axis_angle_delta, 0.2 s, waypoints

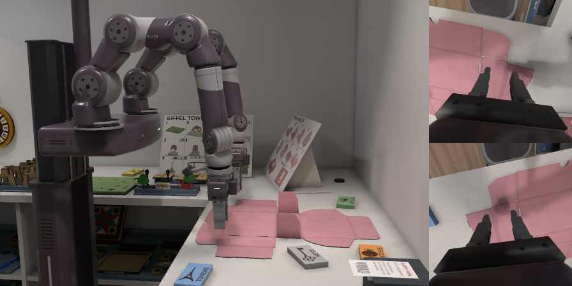R 383 -176 826, 1 11 -99, 1 99 11, 44. L 388 177 828, 1 -11 -99, 2 99 -11, 44. Base. Camera 551 -1348 1208, -15 98 -15, 99 15 -2

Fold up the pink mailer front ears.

right position: -3.0 -0.2 -1.6; rotation: -0.70 0.70 0.16 0.3
left position: -3.1 0.3 -1.6; rotation: 0.70 0.70 -0.11 0.5
base: 0.0 0.0 0.0
